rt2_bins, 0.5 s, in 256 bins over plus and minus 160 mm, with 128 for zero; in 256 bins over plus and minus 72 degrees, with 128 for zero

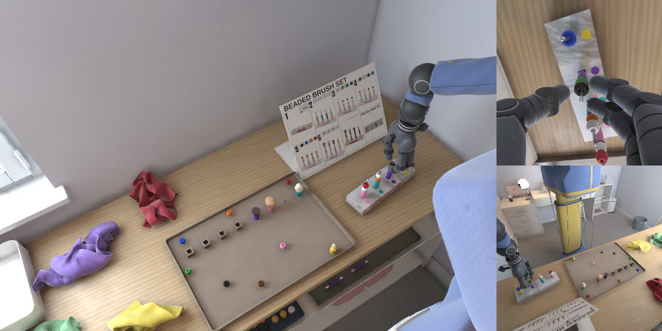R 536 -674 130, 4 -1 -100, -93 37 -4, 22, tips 0 -23 177, 15 22 179, -15 21 178. Base. Camera 133 215 1258, 50 -36 -79, -64 -77 -6

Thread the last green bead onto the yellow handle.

0 137 167 176 128 128 132 214 128 127 128 128 129 128 128 129 129 128 128 128
